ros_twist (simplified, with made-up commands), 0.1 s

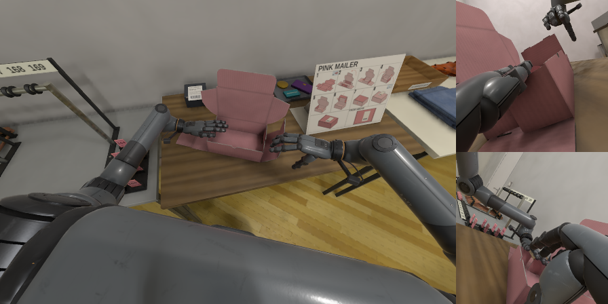R 417 -129 909, 0 57 -82, 18 81 56, 96, tips 17 -12 122, 29 106 123, 6 107 125, -18 108 121. L 516 179 791, -3 -59 -81, -30 77 -56, 28, tips 58 -103 74, 33 -143 97, 6 -153 101, -22 -145 96. Base. Head 12 58. Camera 113 12 1371, 52 11 -85, 20 -98 0

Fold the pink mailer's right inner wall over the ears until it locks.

right_twist: {linear: {x: 0.146, y: -0.074, z: -0.009}, angular: {x: 0.62, y: -0.26, z: 0.08}}
right_gripper: {position: 0.096}
right_thumb: {thumb_x: 0.000, thumb_y: 0.000, thumb_z: 0.000}
right_index: {index_x: 0.000, index_y: 0.000, index_z: 0.000}
right_middle: {middle_x: 0.000, middle_y: 0.000, middle_z: 0.000}
right_ring: {ring_x: 0.000, ring_y: 0.000, ring_z: 0.000}
left_twist: {linear: {x: 0.000, y: 0.000, z: 0.000}, angular: {x: 0.00, y: 0.00, z: 0.00}}
left_gripper: {position: 0.028}
left_thumb: {thumb_x: -0.005, thumb_y: -0.011, thumb_z: 0.000}
left_index: {index_x: 0.000, index_y: 0.000, index_z: 0.000}
left_middle: {middle_x: 0.000, middle_y: 0.000, middle_z: 0.000}
left_ring: {ring_x: 0.000, ring_y: 0.000, ring_z: 0.000}
cmd_vel: {linear: {x: 0.000, y: 0.000}, angular: {z: 0.00}}
head: {pan: 0.00, tilt: 0.00}
